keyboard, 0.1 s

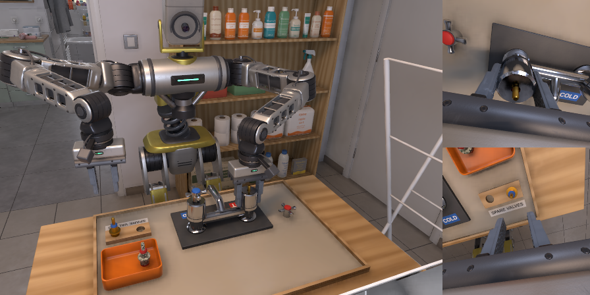R -276 440 656, 0 100 0, -97 0 -26, 36. L 87 519 724, 0 100 -1, -94 0 -34, 49. Base. Camera 1437, 1 44 90, 100 -2 0

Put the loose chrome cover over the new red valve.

L> x10
